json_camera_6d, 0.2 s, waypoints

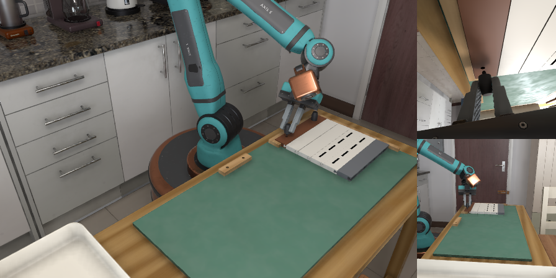R 229 -35 1104, -38 93 0, 80 33 -50, 18. Camera 1377, -1 -84 -55
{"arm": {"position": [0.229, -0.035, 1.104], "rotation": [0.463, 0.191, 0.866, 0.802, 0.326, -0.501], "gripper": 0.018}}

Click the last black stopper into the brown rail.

{"arm": {"position": [0.230, -0.029, 1.110], "rotation": [0.459, 0.187, 0.868, 0.807, 0.320, -0.496], "gripper": 0.001}}
